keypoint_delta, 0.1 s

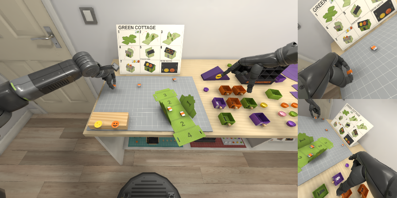R 364 311 365, -13 99 -7, -50 0 87, 72, tips 15 -12 123, 15 106 124, 6 44 75, -10 40 66, -21 39 60. L -200 429 476, 7 100 0, -6 0 -100, 12, tips 15 -27 124, 15 -64 125, 7 -44 64, -9 -41 57, -21 -40 52. Base. Head 0 45. Camera 492, 0 76 65, 100 0 0

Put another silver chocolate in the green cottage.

R500500500497499503501499496t500500501i500500500m500500500r500500500l500500500 L520480493502500512499500488t501488497i502511497m500499498r499499499l500500500 B500500500 E500500
